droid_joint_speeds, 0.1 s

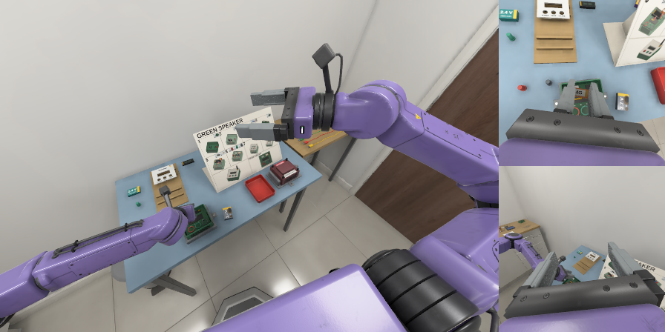R joints 163 87 51 138 106 37 -14, 419 -131 512, 59 78 -21, 81 -57 14, 94. L joints 71 47 88 128 1 94 56, 484 103 126, 64 -5 -76, -7 -100 1, 27. Torso joints 832. Base. Head -19 48. Camera 125 -26 697, 63 -22 -74, -33 -95 0

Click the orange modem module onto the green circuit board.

[0.00, 0.00, 0.00, 0.00, -0.01, 0.00, 0.01, 0.00, -0.02, -0.45, -0.09, -0.34, -0.22, 0.46, 0.38, 1.00, 0.000, 0.000, 0.000, 0.00, 0.00, 0.00]
